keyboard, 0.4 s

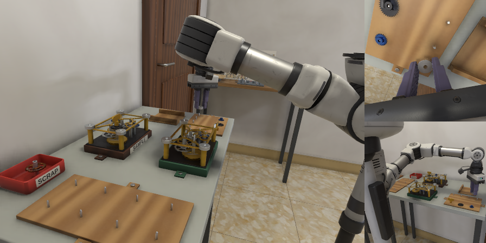R 86 234 883, -1 100 0, -93 -1 -37, 24. Base. Camera 294, 2 33 94, 100 -6 0

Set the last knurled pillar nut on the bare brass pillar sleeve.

> d6 r33 s83 q29 x5
